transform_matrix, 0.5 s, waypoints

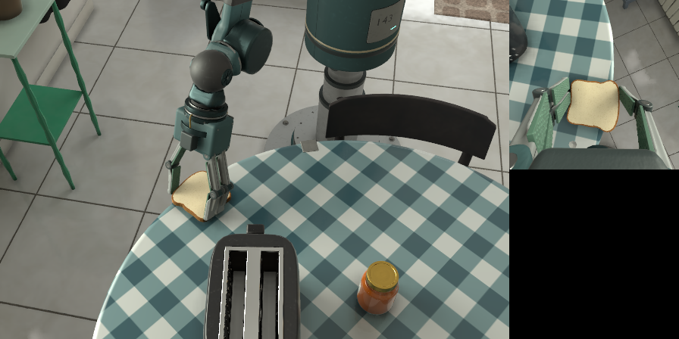R 353 -764 27, 21 -36 -91, -93 -35 -7, 108. Camera 1060 -1045 1081, -52 33 -79, 55 83 -2
matrix: 0.293 -0.934 0.205 0.353 -0.865 -0.350 -0.358 -0.764 0.407 -0.072 -0.911 0.027; gripper: 0.108

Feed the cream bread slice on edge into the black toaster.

matrix: 0.181 -0.972 0.149 0.337 -0.893 -0.226 -0.390 -0.791 0.412 -0.062 -0.909 0.027
